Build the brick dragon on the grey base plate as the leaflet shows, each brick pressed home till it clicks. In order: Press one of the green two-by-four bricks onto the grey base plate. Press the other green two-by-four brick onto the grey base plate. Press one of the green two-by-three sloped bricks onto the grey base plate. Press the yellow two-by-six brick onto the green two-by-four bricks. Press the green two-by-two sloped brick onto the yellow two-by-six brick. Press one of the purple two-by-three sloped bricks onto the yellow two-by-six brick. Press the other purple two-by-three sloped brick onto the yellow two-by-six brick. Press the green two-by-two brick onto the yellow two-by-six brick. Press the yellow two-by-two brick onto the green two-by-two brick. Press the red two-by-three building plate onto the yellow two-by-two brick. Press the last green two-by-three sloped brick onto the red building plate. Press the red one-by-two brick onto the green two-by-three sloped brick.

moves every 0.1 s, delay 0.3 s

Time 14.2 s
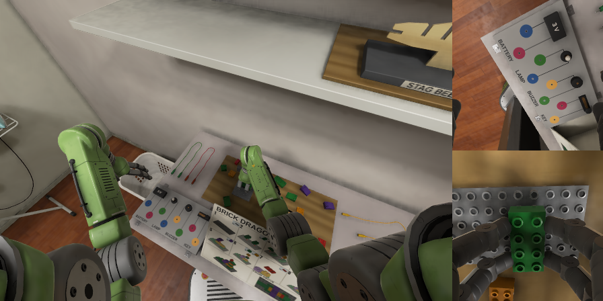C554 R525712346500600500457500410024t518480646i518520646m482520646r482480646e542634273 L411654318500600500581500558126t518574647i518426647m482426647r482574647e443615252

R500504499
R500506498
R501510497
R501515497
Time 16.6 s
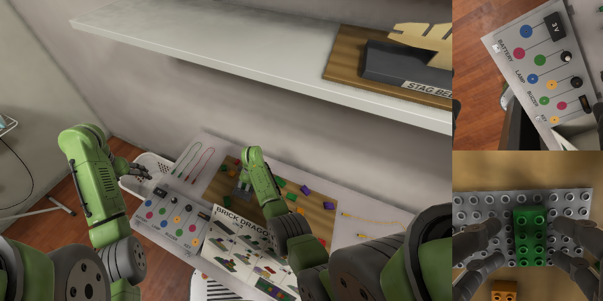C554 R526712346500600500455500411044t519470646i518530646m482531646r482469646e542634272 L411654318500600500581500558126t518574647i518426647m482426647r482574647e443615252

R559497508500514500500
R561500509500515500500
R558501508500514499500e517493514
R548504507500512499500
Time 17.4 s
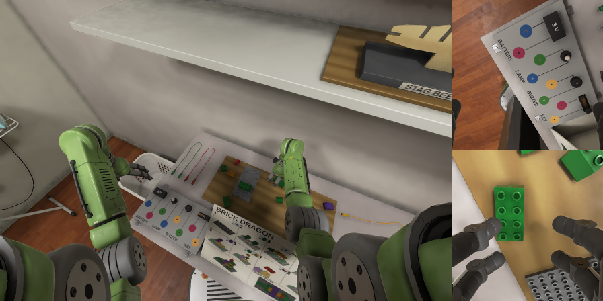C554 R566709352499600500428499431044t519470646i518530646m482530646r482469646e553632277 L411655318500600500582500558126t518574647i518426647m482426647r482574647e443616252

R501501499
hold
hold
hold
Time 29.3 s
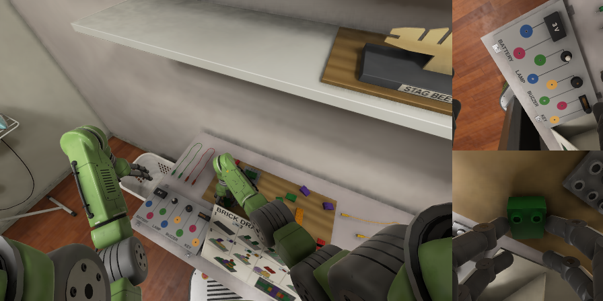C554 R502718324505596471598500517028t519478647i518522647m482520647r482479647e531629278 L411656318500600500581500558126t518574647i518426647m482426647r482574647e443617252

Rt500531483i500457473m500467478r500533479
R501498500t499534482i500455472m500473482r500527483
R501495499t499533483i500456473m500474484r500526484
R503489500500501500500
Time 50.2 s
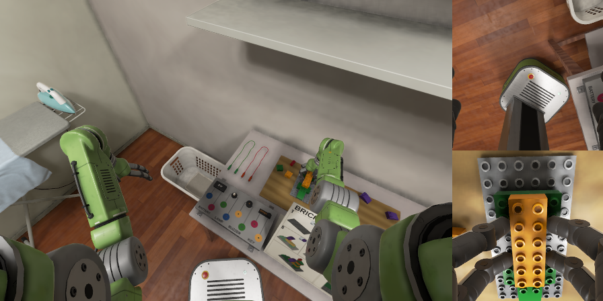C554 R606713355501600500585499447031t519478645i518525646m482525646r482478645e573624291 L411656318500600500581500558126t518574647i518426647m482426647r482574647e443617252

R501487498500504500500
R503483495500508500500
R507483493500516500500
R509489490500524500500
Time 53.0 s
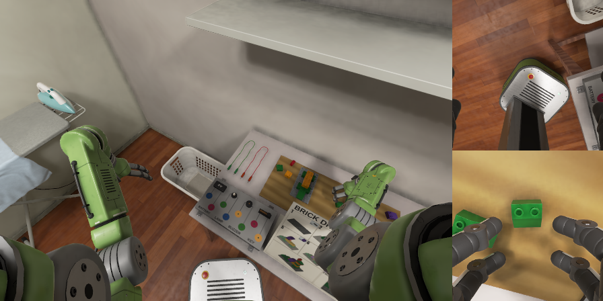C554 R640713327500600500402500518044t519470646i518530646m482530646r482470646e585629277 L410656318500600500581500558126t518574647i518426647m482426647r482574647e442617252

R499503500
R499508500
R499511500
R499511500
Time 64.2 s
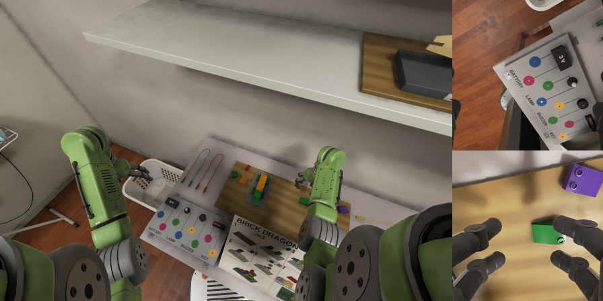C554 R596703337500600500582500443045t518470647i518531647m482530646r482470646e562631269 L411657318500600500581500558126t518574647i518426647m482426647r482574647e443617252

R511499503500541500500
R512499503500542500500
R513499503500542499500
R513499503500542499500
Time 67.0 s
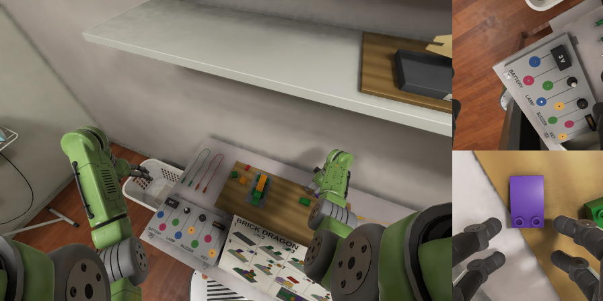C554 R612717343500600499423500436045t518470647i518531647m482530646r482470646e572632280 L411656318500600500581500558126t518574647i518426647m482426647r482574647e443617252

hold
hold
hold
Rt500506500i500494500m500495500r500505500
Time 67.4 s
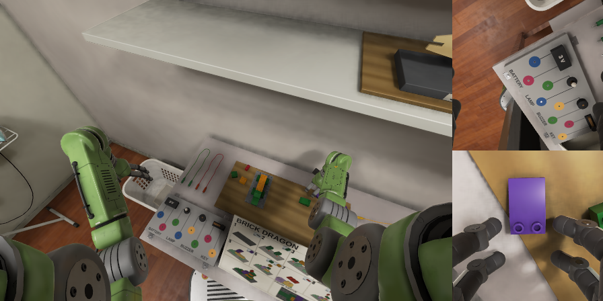C554 R612719343500600500423500436045t518470647i518531647m482530646r482470646e572632281 L411656318500600500581500558126t518574647i518426647m482426647r482574647e443617252

Rt500511500i500489500m500489500r500511500
Rt500512500i500488500m500488500r500512500
Rt500512500i500488500m500488500r500512500
Rt500505498i500492497m500494498r500506498
Rt500517492i500474488m500479490r500521490
Rt500527485i500459477m500467480r500533480
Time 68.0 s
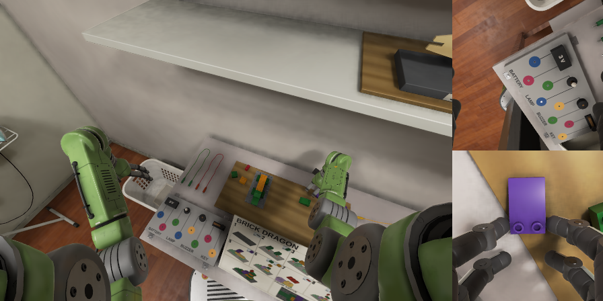C554 R612719343500600500423500436031t518477647i518524647m482524647r482476647e572632281 L411656318500600500581500558126t518574647i518426647m482426647r482574647e443617252

Rt500531483i500457474m500467479r500533479
R500497499t500533482i500455473m500474483r500526483
R500494499t501532483m500474484r500526484
R498487499
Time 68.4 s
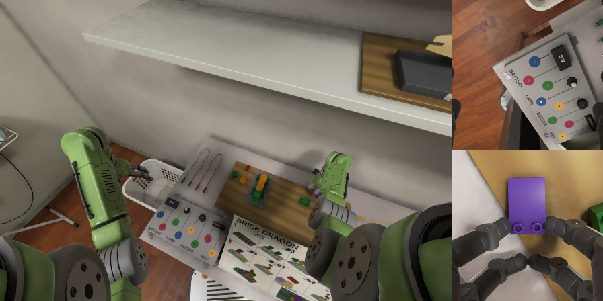C554 R612719343500600500423500436025t518480646i518521646m482505640r482494640e572632281 L411656318500600500581500558126t518574647i518426647m482426647r482574647e443617252

R494478499500499500500
R485472500501497500500
R473471501500495500500
R459475501500492500500
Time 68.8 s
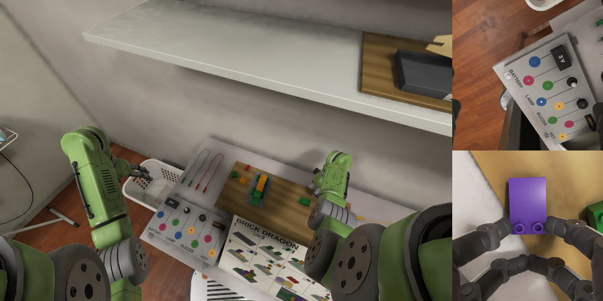C554 R612718342500600500423500436024t518481646i518521646m482505640r482495640e572632280 L411656318500600500581500558126t518574647i518426647m482426647r482574647e443617252

R446482502500490500500
R437490502499489501500
R434496503499488501500
R433499503500487501500
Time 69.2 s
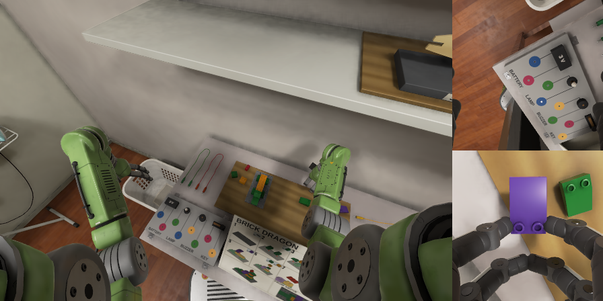C554 R601706343501600501428501430024t519481646i518521646m482505641r482495641e565634275 L411656318500600500581500558126t518574647i518426647m482426647r482574647e443617252

R433500502500487501500
R435500502500488501500
R438500502500489501500
R446500501500490501500
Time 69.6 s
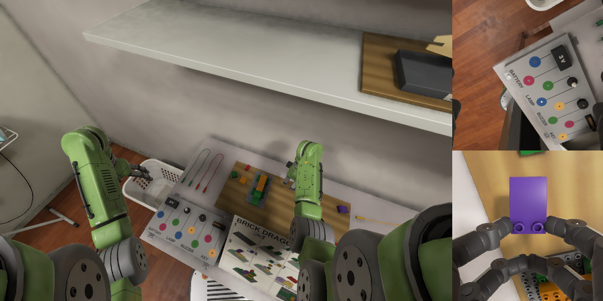C554 R575703345501600500441500419024t519481646i518521646m482505641r482495641e555636270 L411657318500600500581500558126t518574647i518426647m482426647r482574647e443617252

R458500501500492501500
R473500501500495501500
R487500500
R496500499500499501500
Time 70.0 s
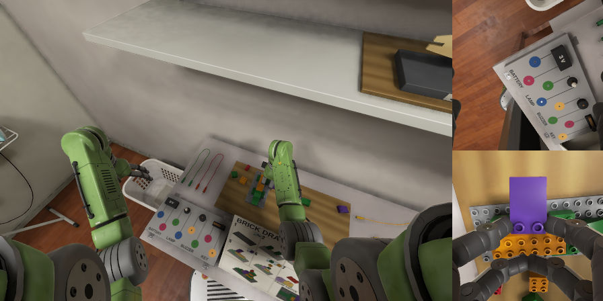C554 R549703346501600500455500411024t519481646i518521646m482505641r482495641e549636269 L411657318500600500581500558126t518574647i518426647m482426647r482574647e443617252

hold
R500499499t499532484i501455473m500474483
Ri501455473
Ri501454473
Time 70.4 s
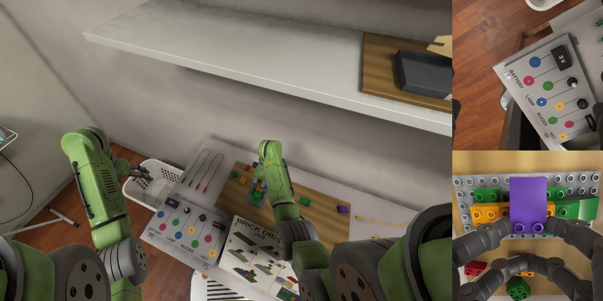C554 R542703346500600500459500409024t519481646i518521646m482505641r482495641e547636269 L411657318500600500581500558126t518574647i518426647m482426647r482574647e443617252

R500502500i501454473
R501507500501498501500i501454473
R501509500i501455473
R501507499i501455473
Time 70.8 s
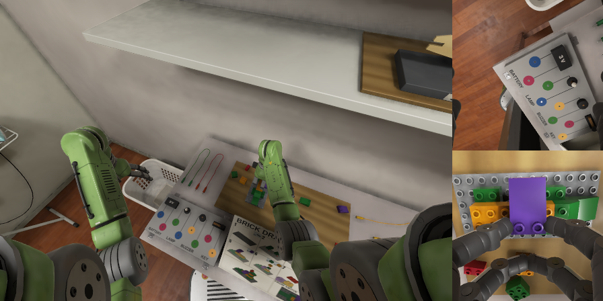C554 R541703346500600500460500409024t518481646i518521646m482505641r482495641e547636269 L411656318500600500581500558126t518574647i518426647m482426647r482574647e443617252

R500504499i501454473
R500503500i501454473
R500504500i501454473
R500505499i501454473
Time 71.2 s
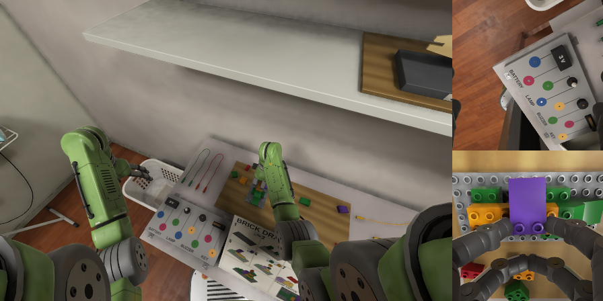C554 R541706346499600500461500408024t518481646i518521646m482505641r482495641e547637269 L411657318500600500581500558126t518574647i518426647m482426647r482574647e443617252

R501507498i501455473
R501509497i501455473
R501510497i501455473
Ri501455473
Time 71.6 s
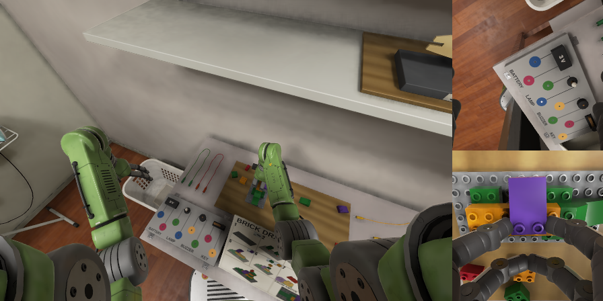C554 R541707347499600501461500408024t518481646i518522646m482505641r482495641e547637270 L411657318500600500581500558126t518574647i518426647m482426647r482574647e443617252

hold
hold
R502504497
R502499498
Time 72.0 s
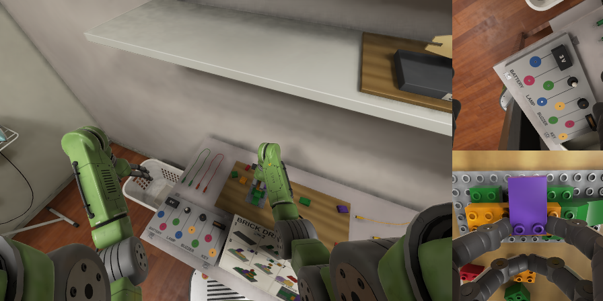C554 R541708348500600501461501408024t518481646i518521646m482505641r482495641e547637271 L411657319500600500581500558126t518574647i518426647m482426647r482574647e443617253

R501497498
R501495498
hold
hold
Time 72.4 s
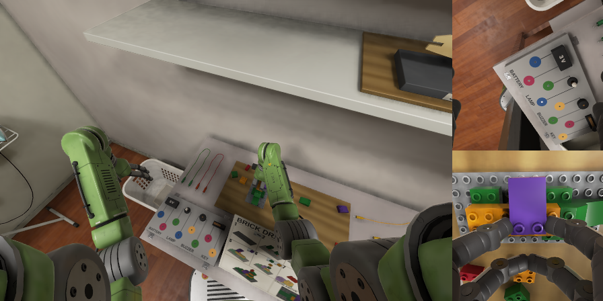C554 R541707347500600501461500408024t518481646i518521646m482505641r482495641e547637270 L411657319500600500581500558126t518574647i518426647m482426647r482574647e443617253

R500499499
hold
hold
hold
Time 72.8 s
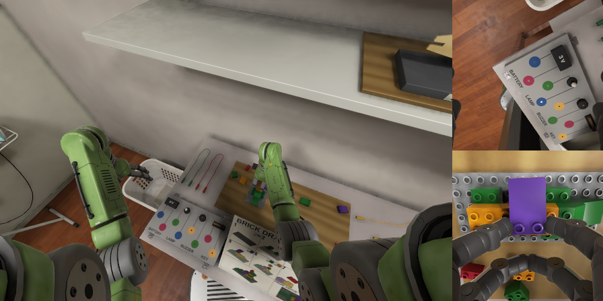C554 R541706346499600501461500408024t518481646i518521646m482505641r482495641e547637269 L411656318500600500581500558126t518574647i518426647m482426647r482574647e443617252

hold
R501500499
hold
hold
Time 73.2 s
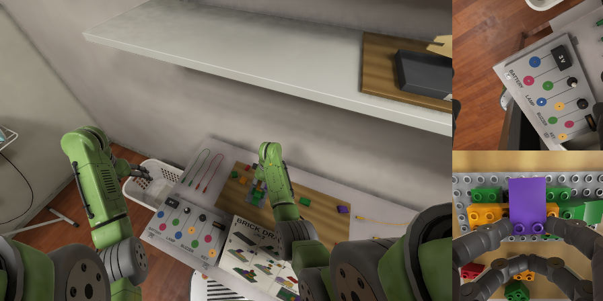C554 R541706346499600501461500408024t518481646i518521646m482505641r482495641e547637269 L411657318500600500581500558126t518574647i518426647m482426647r482574647e443617252

hold
R500500499500501501500
R501501499500502501500
R501502499
R501503499500501500500
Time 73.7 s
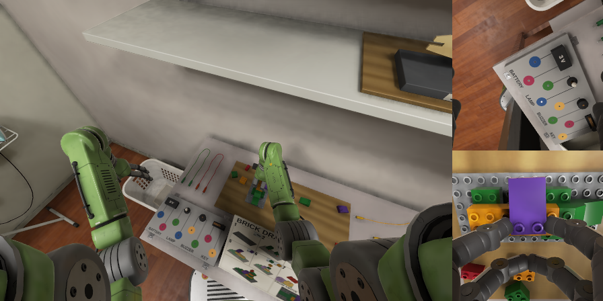C554 R542706346499600501461500408024t518481646i518521646m482505641r482495641e547637269 L411656318500600500581500558126t518574647i518426647m482426647r482574647e443617252

R500504499
R500505499
R500507498
R500508498
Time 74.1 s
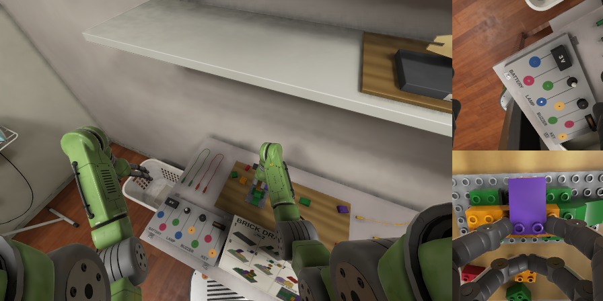C554 R542707346498600500459500409024t518481646i518521646m482505641r482495641e547637269 L411656318500600500581500558126t518574647i518426647m482426647r482574647e443617252

hold
hold
hold
R501503498t500517493i500475490m500486492r500514492
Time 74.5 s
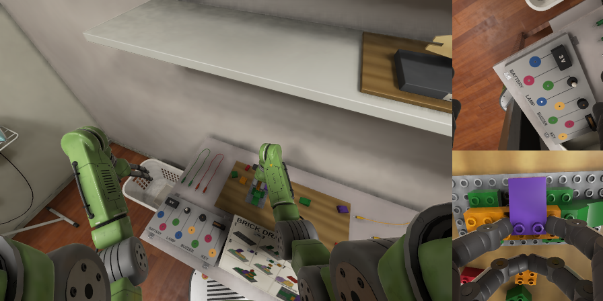C554 R542709347499600501459500409024t518481646i518521646m482505641r482495641e547638270 L411657319500600500581500558126t518574647i518426647m482426647r482574647e443617253

R501500498t500499500i500499500m500499500r500501500
R501500499i500501500m500501500r500499500
Rt500499500i500501500m500501500r500499500
Rt500498500i500501500m500501500r500499500
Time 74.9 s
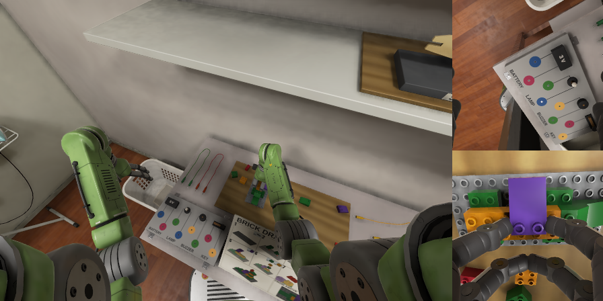C554 R542708347499600501459500409025t518481646i518521646m482505641r482495641e547637270 L411657319500600500581500558126t518574647i518426647m482426647r482574647e443617253

R500499498t500497500i500501500m500502500r500498500
Rt500490500i500508500m500515503r500486503
R500498499t500490500i500509500m500519504r500482504
R501496500t500494500i500506500m500519504r500482504
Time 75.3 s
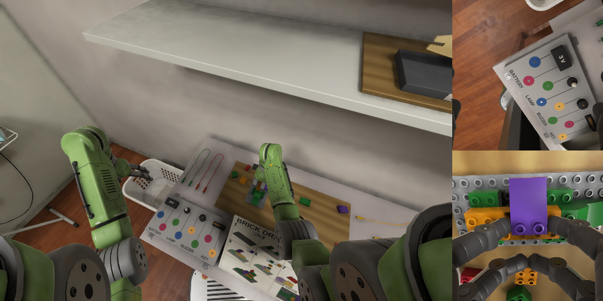C554 R542708346498600500459500409030t518479646i518524646m482507642r482492642e547637269 L411657318500600500581500558126t518574647i518426647m482426647r482574647e443617252

R502492499500501500500i500501500m500512502r500488502
R507486497500505500500m500507501r500493501
R514483494501511501500
R526485491501520501500
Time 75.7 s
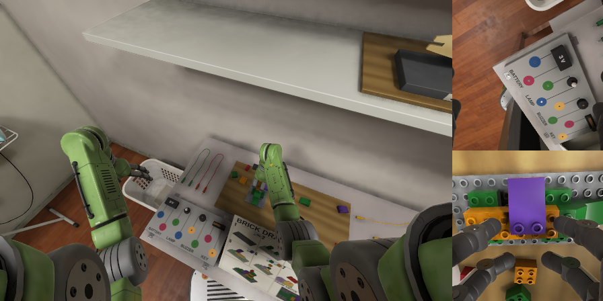C554 R542708346498600500459500409047t518469646i518532646m482523645r482477645e547637269 L411656318500600500581500558126t518574647i518426647m482426647r482574647e443617252

R538490488501529501500
R548495486501537502500
R554499484502542502500
R557501483502544501500
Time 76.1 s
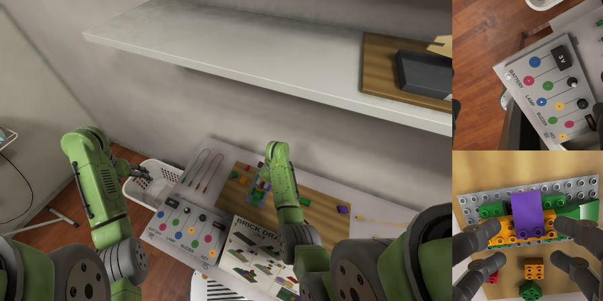C554 R548702344497600502445500417046t518469646i518531646m482530646r482471646e549637266 L411657318500600500581500558126t518574647i518426647m482426647r482574647e443617252

R556500483502544500500
R556500483502544500500
R556500483503544499500
R556499483503544498500
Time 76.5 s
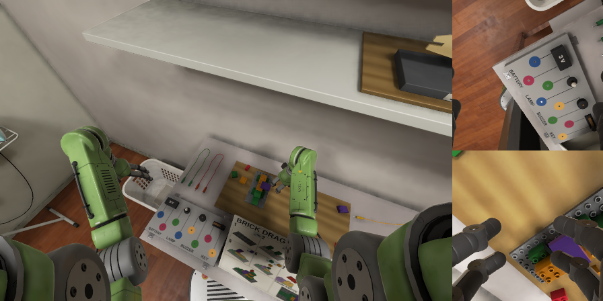C554 R569701339497600507408499461046t518469646i518531646m482530646r482470646e553639260 L411656318500600500581500558126t518574647i518426647m482426647r482574647e443617252

R557499483502544498500
R556500483502544498500
R556500484502544497500
R556501483502545497500
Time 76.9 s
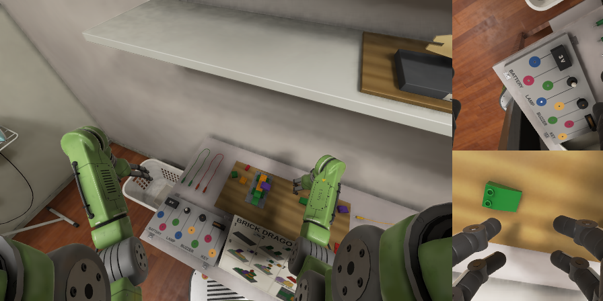C554 R593701332502599511403500524046t518469646i518531646m482530646r482470646e556640257 L411656318500600500581500558126t518574647i518426647m482426647r482574647e443617252

R556502484502544497500
R553508485501542497500
R549514486500539497500
R539520489500531497500
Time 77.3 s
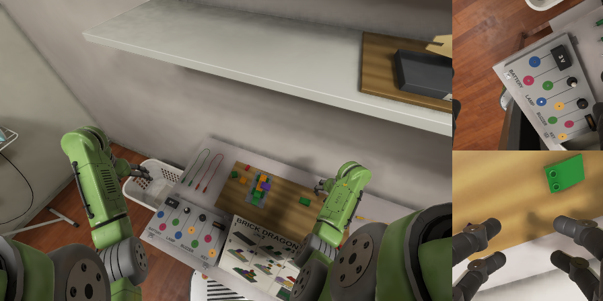C554 R617701325511599510438500578046t518469646i518531646m482530646r482470646e561641259 L411656318500600500581500558126t518574647i518426647m482426647r482574647e443617252

R528522492500522497500
R515518495500513498500
R506511497
R500504499500501499500
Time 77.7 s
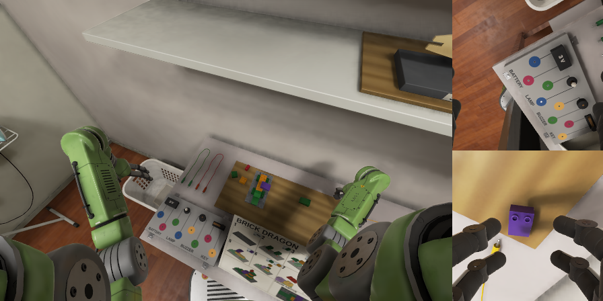C554 R638707319518598502488500599046t518469646i518531646m482530646r482470646e571639264 L411656318500600500581500558126t518574647i518426647m482426647r482574647e442617252

hold
R499499500
hold
hold
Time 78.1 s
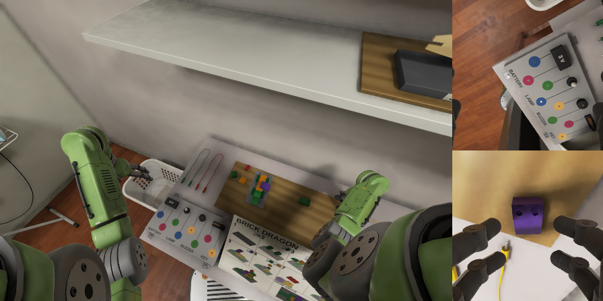C554 R642712317520598500500500600046t518469646i518531646m482530646r482470646e573639266 L411656318500600500581500558126t518574647i518426647m482426647r482574647e442617252

R499504499
R499508499
R499511499
R500512500
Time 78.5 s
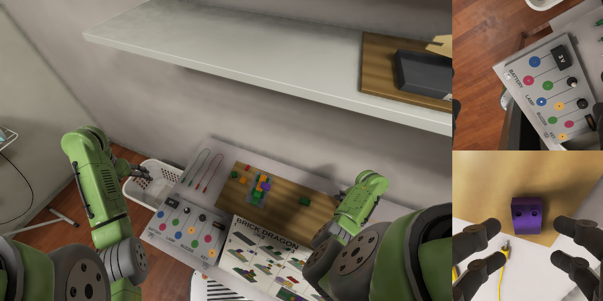C554 R642713318520598500500500600046t518469646i518531646m482530646r482470646e573639266 L411656318500600500581500558126t518574647i518426647m482426647r482574647e443617252

R500510499
R499505499
R499501499
hold
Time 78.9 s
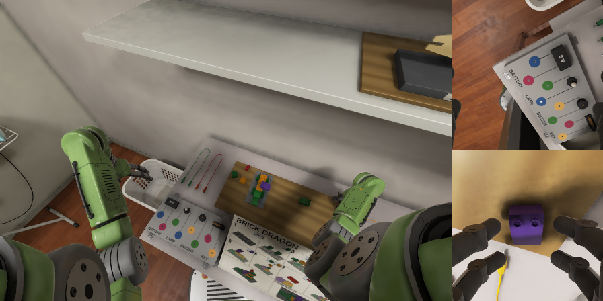C554 R642718318520598499500501600046t518469646i518531646m482530646r482470646e574639267 L411656318500600500581500558126t518574647i518426647m482426647r482574647e443617252

hold
hold
hold
hold
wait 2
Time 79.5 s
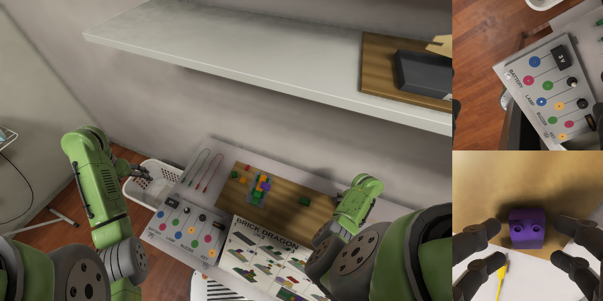C554 R642719318520598500500500600046t518469646i518531646m482530646r482470646e574639267 L411656318500600500581500558126t518574647i518426647m482426647r482574647e443617252

Rt501505500i500495500m500495500r500505500
Rt501510500i500489500m500490500r500510500
R499499499t500511500i500488500m500489500r500511500
Rt500511500i500488500m500489500r500511500
Rt500503500i500498500m500499500r500501500
Rt500511496i500482493m500486494r500514494
Rt500522489i500466482m500471484r500528484
Rt500530483i500456473m500462476r500538476
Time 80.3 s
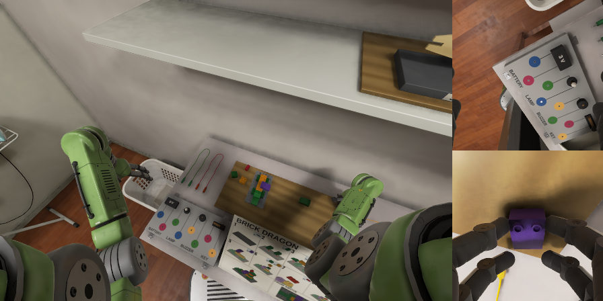C554 R642719318520598500500500600028t518478647i518522647m482520646r482481646e574639267 L411656318500600500581500558126t518574647i518426647m482426647r482574647e443617252

R500497499m500474483r500526483
R500493499t500532483i500455473m500474484r500526484
R499487499t500531484
R497479500500499500500
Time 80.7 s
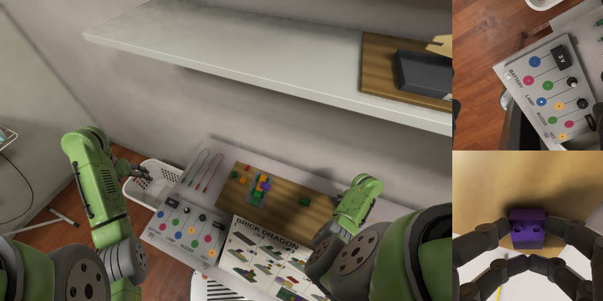C554 R642719318520598500500500600025t518480646i518521646m482505640r482495640e574639267 L411656318500600500581500558126t518574647i518426647m482426647r482574647e443617252

R491472501500494500500
R483465504501488500500
R472465506500479500500
R461469510500471500500
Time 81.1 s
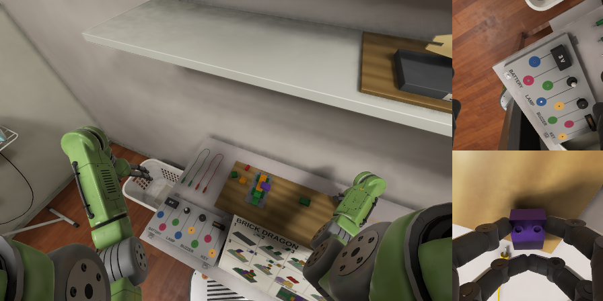C554 R641714318520598500499500600024t518480645i518521646m482505640r482495640e573639266 L411656318500600500581500558126t518574647i518426647m482426647r482574647e442617252

R452477512500464500500
R446486514500460501500
R444493515499458501500
R444497515499457500500
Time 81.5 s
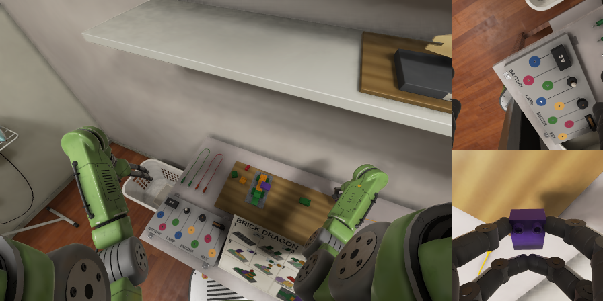C554 R633701320520598505477500597024t518480645i518521646m482505640r482495640e565640261 L411656318500600500581500558126t518574647i518426647m482426647r482574647e442617252

R444500515500457501500
R445500515500457501500
R445500515500457501500
R445500515501457501500
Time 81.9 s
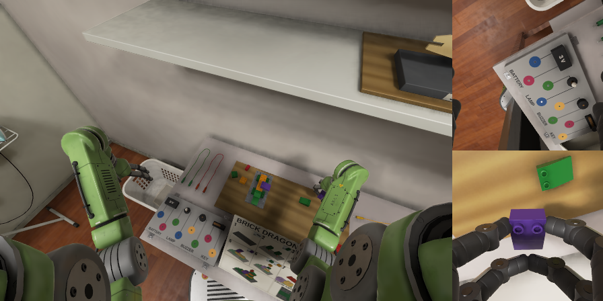C554 R608696328513598515423501563024t518480645i518521646m482505640r482495640e556641255 L411656318500600500581500558126t518574647i518426647m482426647r482574647e443617252

R444500515501458501500
R445500515500458501500
R445500516500457501500
R445500516500457501500
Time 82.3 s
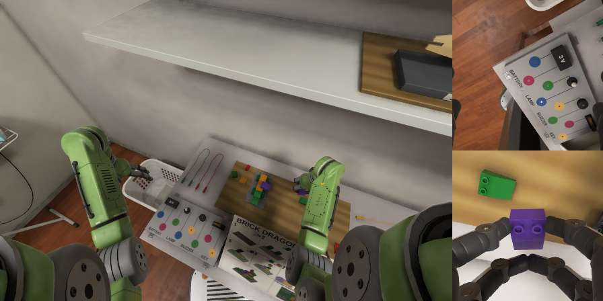C554 R584696334502598519400501506024t518480645i518521646m482505640r482495640e552641252 L411656318500600500581500558126t518574647i518426647m482426647r482574647e443617252

R445500516500458501500
R448500515500460501500
R455502513500466501500
R464507510500473501500
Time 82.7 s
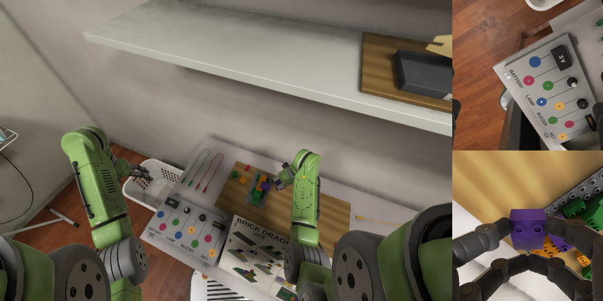C554 R561696341490598517415501448024t518480645i518521646m482505640r482495640e551640255 L411656318500600500581500558126t518574647i518426647m482426647r482574647e443617252

R475509506501481501500
R486508503501489501500
R495505501
R499502500500499501500
